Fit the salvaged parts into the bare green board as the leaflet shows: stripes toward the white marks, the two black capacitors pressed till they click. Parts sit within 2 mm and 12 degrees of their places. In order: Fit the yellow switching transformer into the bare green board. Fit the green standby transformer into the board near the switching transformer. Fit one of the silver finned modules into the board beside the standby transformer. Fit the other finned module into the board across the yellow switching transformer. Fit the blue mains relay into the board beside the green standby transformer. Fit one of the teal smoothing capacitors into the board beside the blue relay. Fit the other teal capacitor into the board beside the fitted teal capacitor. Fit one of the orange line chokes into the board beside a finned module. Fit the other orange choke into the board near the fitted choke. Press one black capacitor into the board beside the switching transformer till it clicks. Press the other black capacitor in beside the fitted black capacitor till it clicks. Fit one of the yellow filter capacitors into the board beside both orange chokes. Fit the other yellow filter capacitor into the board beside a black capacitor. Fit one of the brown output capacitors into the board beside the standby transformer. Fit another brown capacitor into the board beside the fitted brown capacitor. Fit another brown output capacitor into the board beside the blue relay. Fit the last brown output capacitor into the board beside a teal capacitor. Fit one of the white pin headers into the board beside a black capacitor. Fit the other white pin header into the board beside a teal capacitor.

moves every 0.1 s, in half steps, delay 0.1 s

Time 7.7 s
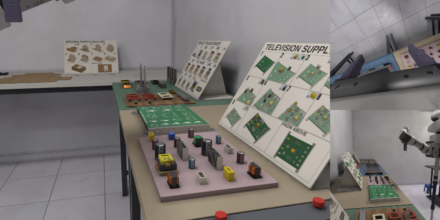C515 R448497338500600500499500600110e460465424

hold
B501503500
B503510500
B507520500
B510529500
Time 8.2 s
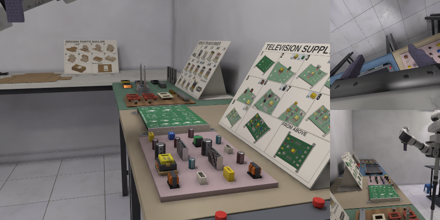C515 R449497341500600500499500600110e461465427

B512535500
B513537500
B513536500
B511531500
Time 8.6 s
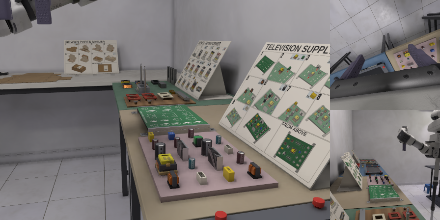C515 R455497358500600500499500600110e466465442

B508523500
B504513500
hold
hold
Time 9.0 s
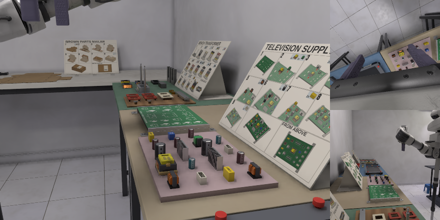C515 R456497363500600500499500600110e468465449

hold
hold
hold
R503504503500494500460
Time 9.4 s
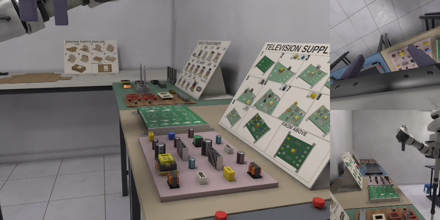C515 R456497363500600500499500600110e468465448

R511512505500486500460
R531532515500464500460
R552554524500442500500
R577576538500418500500
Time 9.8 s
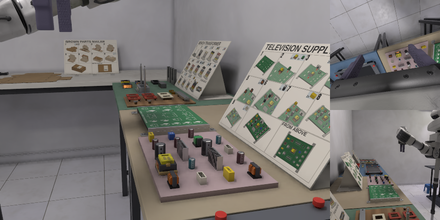C515 R462503365500600500476500597096e466466453

R596588547500402500460
R607594553500392500468
R607596553500390498500e476508533
R601598550500392498500e483504523
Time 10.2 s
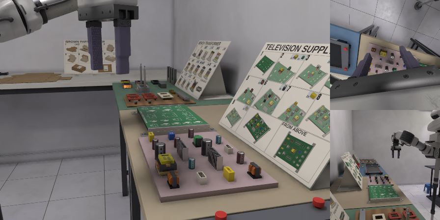C515 R482521375499600500418499558070e460469462

R590598545500396498500e493510513
R574598535500408498500e505522503
R555596527500422498500
R537594517500442498500
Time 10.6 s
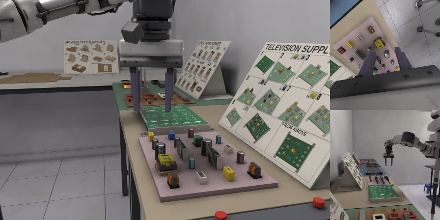C515 R498540383499600500400499496049e460473463

R523588509500462498500
R512580503500480498500
R504566501
R500544500
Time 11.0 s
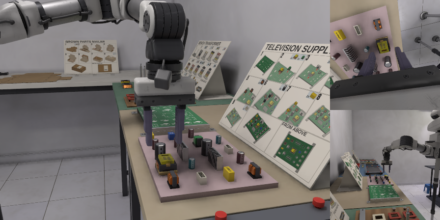C515 R501557384499600500403499478049e463479463

R500524500
R500510500
hold
hold
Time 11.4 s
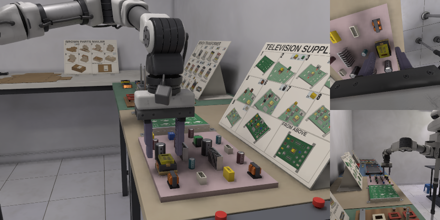C515 R501560384500600500402500478049e464481463

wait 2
R500490500
R502482498
R502482498
R504490499498498500500
